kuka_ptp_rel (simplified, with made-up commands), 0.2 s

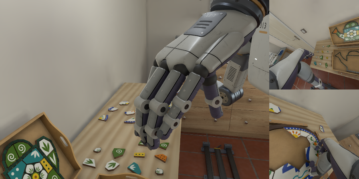R joints -4 20 60 88 10 -66 6, 283 -713 822, 0 0 -100, 45 -89 0, 26, tips 17 18 107, 16 74 108, 6 45 64, -10 43 57, -22 42 52. L joints 94 76 -70 129 70 -98 70, 459 337 1203, 0 0 -100, -92 -39 0, 96, tips 15 12 123, 21 -106 124, 4 -106 125, -13 -107 122, -28 -104 102. Torso joints 781. Base. Camera 530 596 1338, -3 -94 -33, -100 4 -3

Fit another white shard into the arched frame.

R: PTP_REL {A1 -0.70, A2 0.46, A3 0.00, A4 -0.70, A5 2.03, A6 0.76, A7 -1.94}
R: GRIP(11.1)
